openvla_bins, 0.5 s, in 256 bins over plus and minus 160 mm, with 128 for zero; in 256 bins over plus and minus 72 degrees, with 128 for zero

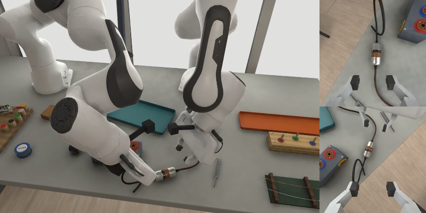R -60 154 696, 44 50 75, 62 43 -66, 51. L 76 147 806, -53 81 27, -36 -50 79, 49. Camera 731, 0 -76 -65

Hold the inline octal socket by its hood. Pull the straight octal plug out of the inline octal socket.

154 152 156 158 148 157 153 113 147 135 125 135 130 156
